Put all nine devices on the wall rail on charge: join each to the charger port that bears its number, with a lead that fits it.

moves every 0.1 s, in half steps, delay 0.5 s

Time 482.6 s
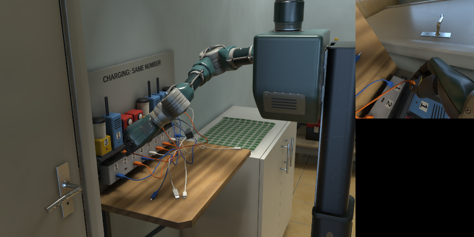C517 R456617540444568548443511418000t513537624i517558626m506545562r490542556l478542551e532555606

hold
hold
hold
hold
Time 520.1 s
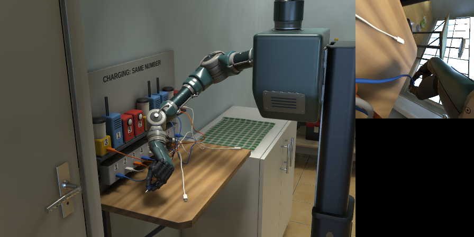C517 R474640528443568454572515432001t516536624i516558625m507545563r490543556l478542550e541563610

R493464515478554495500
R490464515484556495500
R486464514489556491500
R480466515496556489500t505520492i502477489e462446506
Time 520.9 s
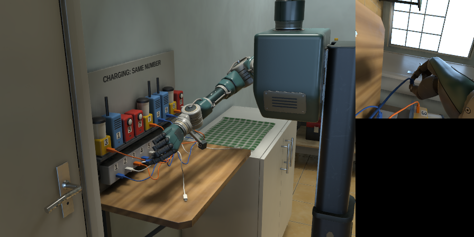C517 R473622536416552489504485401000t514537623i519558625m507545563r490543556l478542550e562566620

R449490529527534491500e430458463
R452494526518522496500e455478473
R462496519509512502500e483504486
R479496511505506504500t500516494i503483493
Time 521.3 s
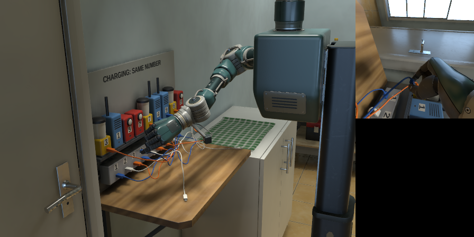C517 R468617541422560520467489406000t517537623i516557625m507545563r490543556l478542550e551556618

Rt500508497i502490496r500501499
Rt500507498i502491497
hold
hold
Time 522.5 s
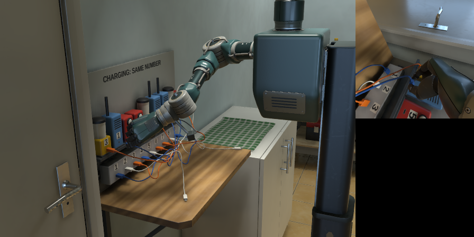C517 R456615550436557552442509419001t517535624i517558625m507545563r490544555l478542550e536548610

hold
hold
hold
hold
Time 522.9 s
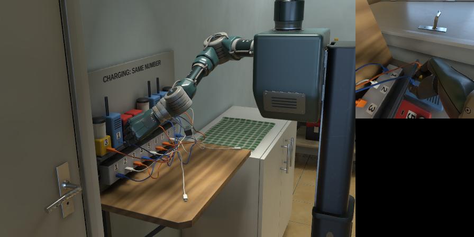C517 R454614551435561546449510415001t517535624i516558625m507545563r490544555l478542550e537544611

hold
R500500497498502499500
R500500497498502496500
R498498499
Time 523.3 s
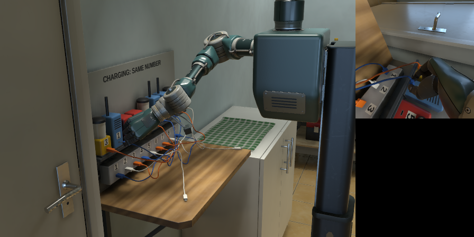C517 R454614551435561545450510414001t516535624i516558625m507545563r490544555l478542550e537544612

R497498500
R497500500
R497500500
R496498499
R496498499
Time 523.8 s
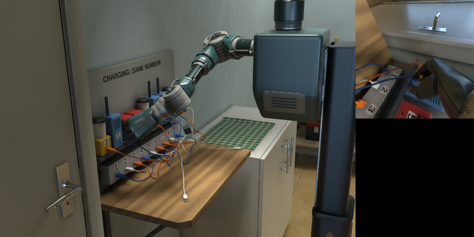C517 R453614551436563545449510414001t516535624i516558625m507545563r490544555l478542550e537543611

R496498499
R496498499
hold
Rt500511497i502489497
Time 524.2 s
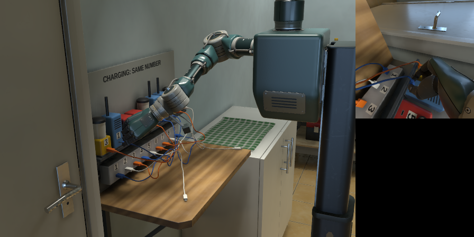C517 R453614552437563545449510414001t516535624i516558625m507545563r490544555l478542550e537543611

R498500499t500514495i502487495
Rt500516495i503484494
Rt500518493i503481492
Rt501521492i504480491
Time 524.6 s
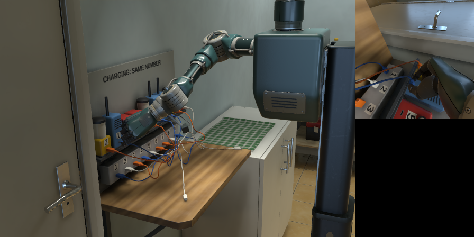C517 R452614552437563545449510414001t516535624i516557625m507545563r490544555l478542550e536543611

Rt501522491i504478490
Rt501523491i504477490
hold
hold
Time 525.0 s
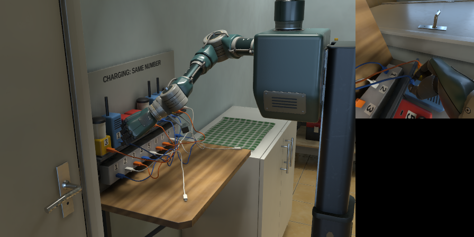C517 R452614552437563545449510414001t517536624i516557625m507545563r490544555l478542550e536543611

R498498499501498498500
R496498499t503531484i504468481l500500501
R493498502t504534483i505466480
R492500504t504535482i506465479
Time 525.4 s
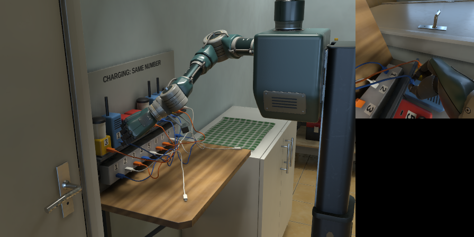C517 R452614552437563545449510414000t516536624i518557625m507545563r490544555l478542550e536543611

R489500507
R491500508
R490498510
R489498511
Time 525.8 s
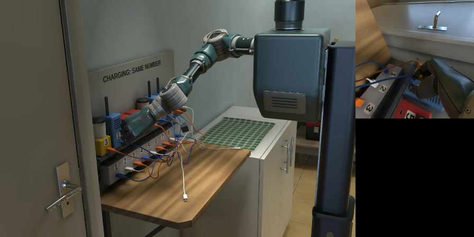C517 R451613552437563544450511414000t516537623i517557625m507545563r490544555l478542551e536542611

R487498513
R486498514
R482500516
R479500517
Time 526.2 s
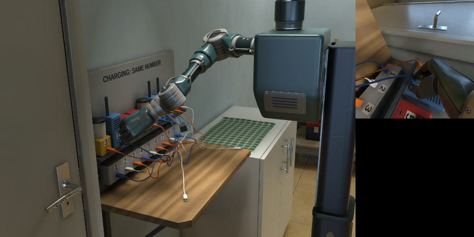C517 R450613552437564544451511414000t517537624i516557625m507545563r490544555l478542551e536541611

R478500518t500535482
R482498516
Rt501536481i507466480
hold
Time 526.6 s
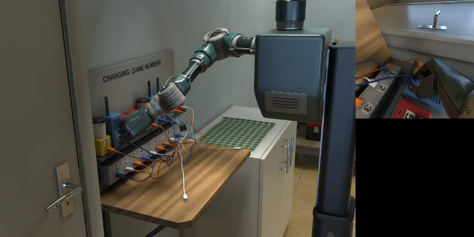C517 R450613553436564543451511413000t518536624i516556625m507545563r490544555l478542551e536541611

hold
R482500516
R481500518
hold
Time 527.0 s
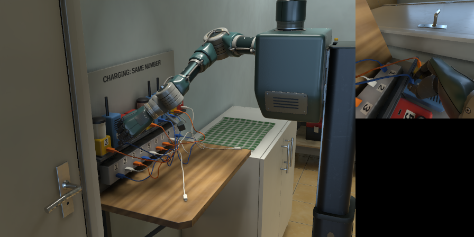C517 R449613553437564543451510413000t519536624i516556625m507545563r490544555l478542551e536541611

R481500518
hold
R481500518
R482500516
R491500508
R502500501t500528487i505473486
R503500500t500510497i501490497
Rt501500500i500501500
Rt501499500
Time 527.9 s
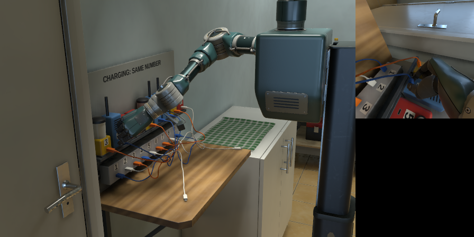C517 R448613554437564543452510413000t520537624i517556625m507545563r490544555l478542551e536541611

Rt500498500i500501500
Rt500498500i500501500
Rt500496499i500502499
Rt500497500i500502499
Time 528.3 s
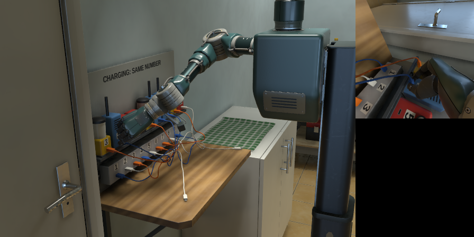C517 R449613553436564544451511414001t519536624i516557625m507545563r490544555l478542551e536541611

Rt500498500i500502499
Ri500501500
hold
Rt498499500m500499505r500498504l501498502
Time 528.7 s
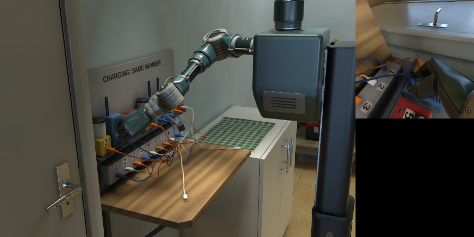C517 R449613554437563545450511414005t520533624i516561625m507545563r490544555l478542551e536541611

Rt496499500i499500500m500498507r500499503l501497503
Ri499501501m500499507r500498506l500499504
Rr500499503l500500503
R501498496t499499500m499501503r500497504l501500502
R506494492t499500501m499500502r500498504l501500502
R511488489m500500502r500499503
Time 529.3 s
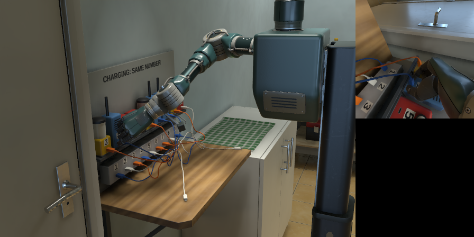C517 R449613554437563545450511414008t519531624i516563625m507544565r490542557l478540552e536541611

R520480485m500500502r500500502l500500502
R529474477t500498500i500502500m500500502r500501501l500500502
R531470458498498503500r500501501e498490499
R523472439493496505500m500500501r500501501l500500502e486500492
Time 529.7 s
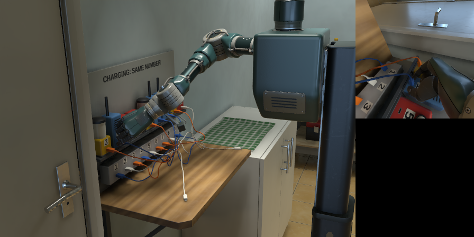C517 R449613554437563545450511414009t516530624i515564626m507544571r490541562l478539556e536541611

R499488430491496508500
R475506437490494510500t500499500
R466514456e475532477
R473514473496498505500e479516481
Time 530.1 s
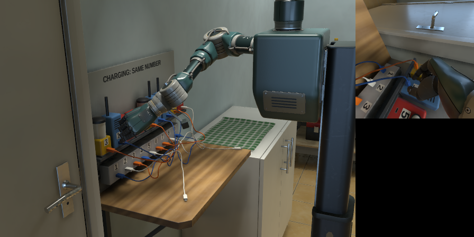C517 R453609550436563544450510414011t515529625i515565626m506544573r490540565l478539558e536539611

R487508487e490510490
hold
R501498498
hold
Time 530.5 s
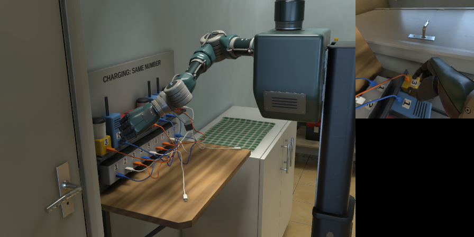C517 R453607538432562538453503412012t515528625i515566626m506544574r490540566l478539560e532544608

R498502499
R486512504
R477520510500498500500
R477520510
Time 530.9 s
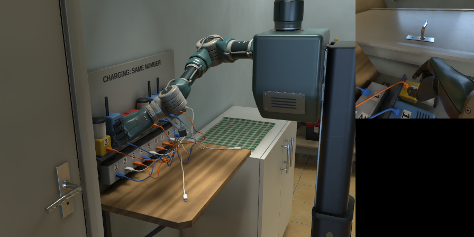C517 R449609535430561537453500411013t515527625i515566626m506544574r490540566l478539560e530546605

R482514506
R490510503
R493506499
hold
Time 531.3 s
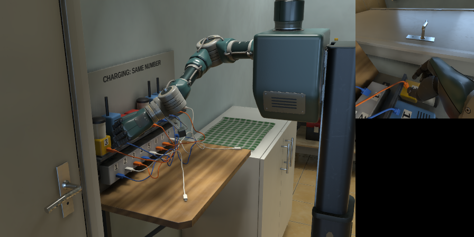C517 R447610535430561537453500411013t515527625i515566626m506544574r490540566l478539560e529547605

hold
R501500498t500504500i500496500
Rt499506500i500494500
Ri500493500
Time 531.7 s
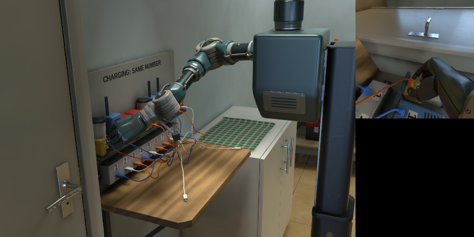C517 R443614538430562536454500411013t515527625i515566626m506544574r490540566l478539560e529549604

Rt500505500i501493500
Rt500505500i501493500
Rt500503500i501493500
Rt501509497i502489496m500500499r500500499l501500499
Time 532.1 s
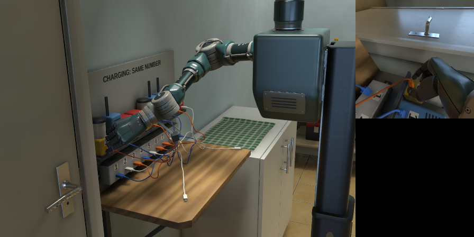C517 R443614538430561536454500411010t515529625i515564626m506544574r490540566l478539560e529549604

Rt502519493i503481491m500500497r500500497l501500497
Rt503526488i505474486
Ri505475488m500500497r500500497l501500497
Rt503526489i505474488m500500497r500500497l501500498
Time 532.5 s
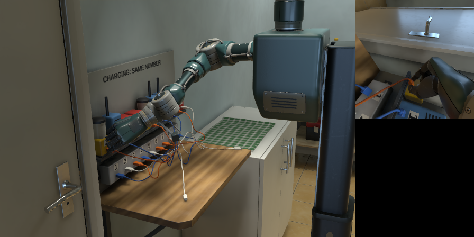C517 R443614538430561536454500411002t515534625i516558627m506544574r490540566l478539560e529549604

Rm500500497l500500498
Rt504525490m500500497r500500497l500500498
Rt505529487i506470485m500500497l500500498
R498498499t506536482i508464479m500500497r500500497l500501498
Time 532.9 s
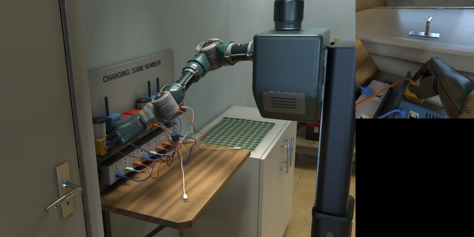C517 R443614538430561536454500411000t515535624i516556625m506544571r490540563l479539557e529549604

R496498502t506537481i508463478m500500497l500501498
R493498505m500500497r499501498l500501498
R491498505
R488498509
R487498510m500501499r500501499l500501499
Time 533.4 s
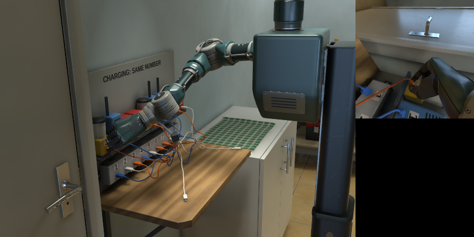C517 R443614538430561536454500411000t515535624i516556626m506544567r491540559l479540554e529549604

R484500513
R482500514
Ri508463477r500502499
hold
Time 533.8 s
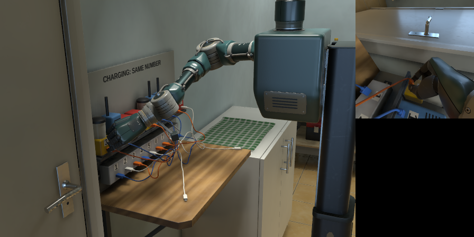C517 R442614538430562535455500411000t515536624i516555626m506544564r490541557l478541552e529549604

hold
R483502515
R482502516
hold
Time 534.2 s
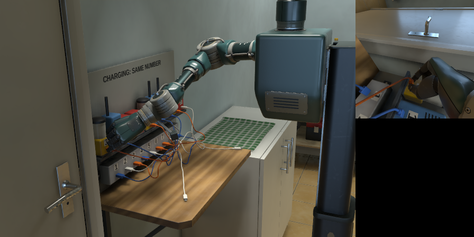C517 R442613538430562535455500411000t516536624i516556626m507545563r490542556l478542551e529548604

hold
R492502507
R503502500t502529487i505471485
R501502498t501510497i502489496
R500500500t501500500i500501500
Rt501499500
R500500500t500498500i499501500
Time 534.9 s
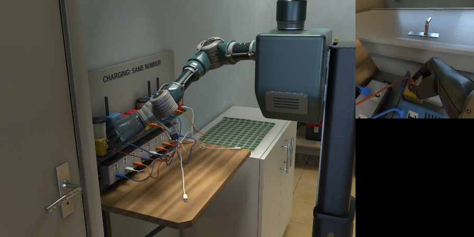C517 R442613538430562535455500410000t516536624i516556626m507545563r490543556l478542551e529548604

Rt500497500i499501500
Rt500494500i499505499m500500502r500499501l500499501
Ri499506498m500501504r500499502
Rt499498500m500499505r500498506l501498505
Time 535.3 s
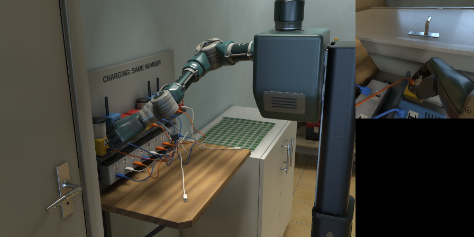C517 R442613538430562536454500411002t516535624i517558626m506545563r490543556l478542551e529549605

Ri500502500m500498507r500499504l501499504
Rr500497504
Rm500499504r500499505l501499503
Ri500499500
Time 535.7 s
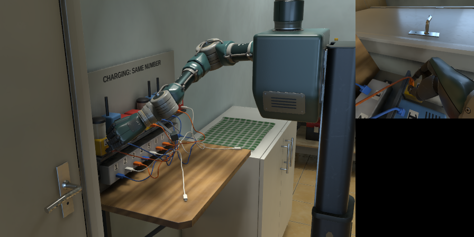C517 R442614538430561536454500411008t516530624i516561626m507545564r490543556l478541551e529549605

Rm500500502l500499503
hold
R502498497r500500501
R507494495
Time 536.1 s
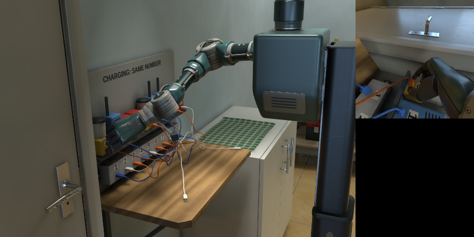C517 R442614538430561536454500411010t515529624i515565625m507543571r490540562l479540555e529549605

R512490491l500501501
R521482486e500484503
R533476480t500497500i500503500e502480504
R554474476497492498500e514480514
R573476471494482498500
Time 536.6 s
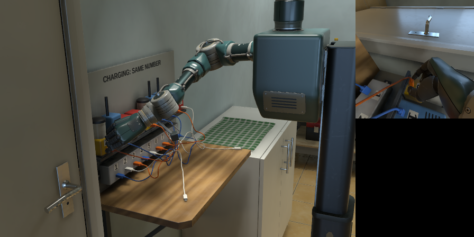C517 R442613538430561536454500411010t515529624i515565625m507543573r490540566l479538559e529549605

R589482474488468503500
R595488476481456508500
R594502480481448511500
R591514485486442512500
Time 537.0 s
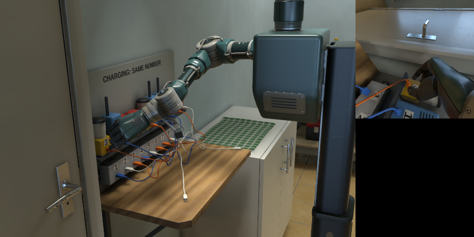C517 R447610536430561536454500411010t515529624i515565625m507543574r490540566l478539560e530546605

R586526491490440513500
R585536496496440512500
R578544501501440511500
R569546503507440511500
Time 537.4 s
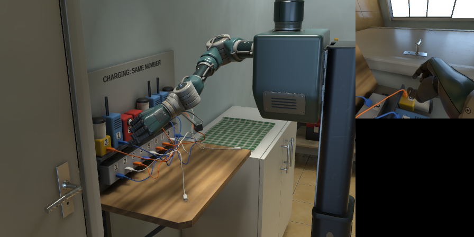C517 R464606530423562514475491404014t515527624i516567625m507543574r490540566l478539560e542548615

R558548507511442511500
R547550511514442511500
R533552516517442508500
R521554519519442508500
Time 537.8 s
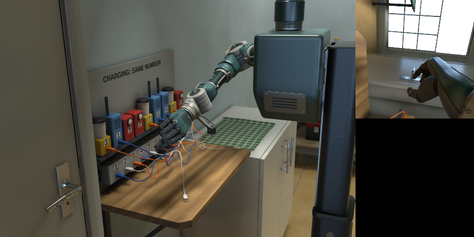C517 R483610527420555475519483403014t515527624i516567625m507543574r490540566l478539560e560555622

R511562524520442503500
R506572528522448497500
R505580527520464490500
R504580524516482487500
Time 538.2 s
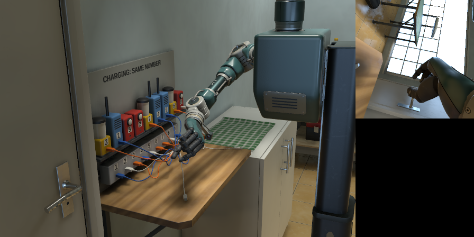C517 R497620527433551447559493419014t515527624i516567625m507543574r490540566l478539560e562555623

R505564517510496487500
R503542510506502492500
R502522504505504497500
hold
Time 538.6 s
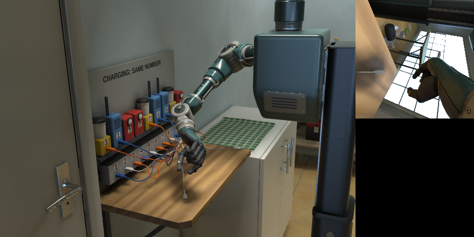C517 R501633532457558431586504450014t515527624i516567625m507543574r490540566l478539560e549555618

hold
R500500497500500500500
hold
R500502497
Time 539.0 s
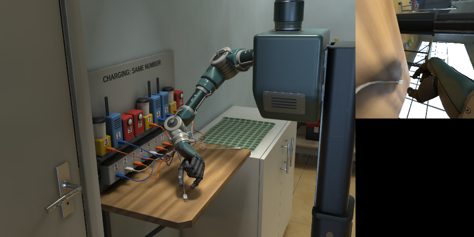C517 R502647536467566433590500456014t515527624i516567625m507543574r490540566l478539560e544560613

R494516495
R489528491500498500500
R492530491
R498522493
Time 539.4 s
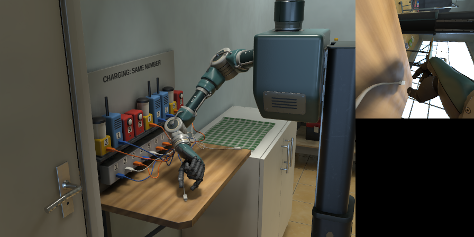C517 R502649537467567434589500455014t515527624i516567625m507543574r490540566l478539560e544560613

R501516498
R501512498
hold
hold
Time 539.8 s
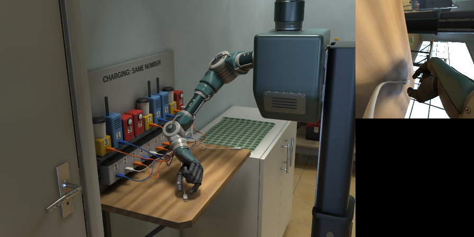C517 R501653536467567433590500456014t515527624i516567625m507543574r490540566l478539560e542563611

Rt500503500i499498500
Rt500505500i500496500
hold
Rt501504500i501495500
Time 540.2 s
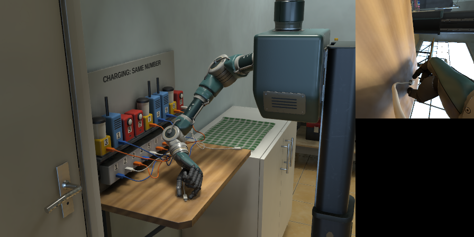C517 R501656536467567433590500456014t515526624i515567625m507543574r490540566l478539560e541566610

Rt500504500i500495500
Ri500495500
Rt500504500i500494500
Rt500504500i501493500
Rt501503499i501494498
